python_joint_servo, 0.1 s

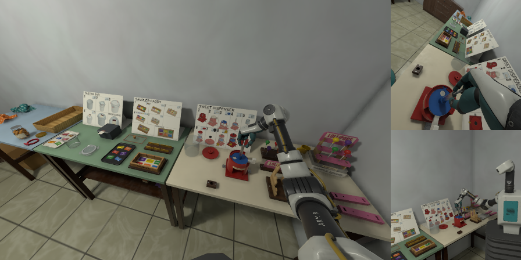R joints 42 43 79 71 -101 -43, 519 -423 205, -7 6 -100, 66 75 0, 7, tips 15 30 124, 15 62 125, 7 43 74, -10 40 66, -22 39 59. Torso joints 364. Base. Camera 91 -30 681, 78 -22 -59, -27 -96 0
arm.servo_j([0.734, 0.742, 1.381, 1.235, -1.770, -0.746])
arm.gripper.move(0.007)
arm.move_thumb(0.015, 0.030, 0.124)
arm.move_index(0.015, 0.062, 0.125)
arm.move_middle(0.007, 0.043, 0.074)
arm.move_ring(-0.010, 0.040, 0.066)
arm.move_little(-0.022, 0.039, 0.059)
torso.move(0.364)
base.move(0.000, 0.000, 0.000)

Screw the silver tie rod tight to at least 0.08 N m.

arm.servo_j([0.668, 0.775, 1.465, 1.229, -1.688, -0.604])
arm.gripper.move(0.003)
arm.move_thumb(0.015, 0.032, 0.124)
arm.move_index(0.015, 0.060, 0.125)
arm.move_middle(0.006, 0.043, 0.074)
arm.move_little(-0.021, 0.039, 0.060)
